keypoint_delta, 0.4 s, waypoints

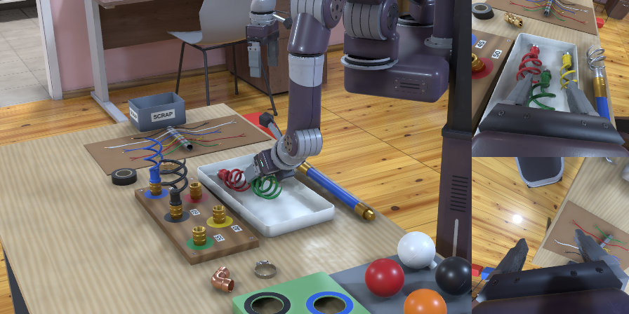R 51 625 2048, 0 100 0, -47 0 -88, 94. L 32 747 1635, -35 61 71, 89 -1 46, 67. Camera 803, -2 40 92, 100 4 0

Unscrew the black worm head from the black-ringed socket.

R500500500500500500500500500 L492436490515536470507515490
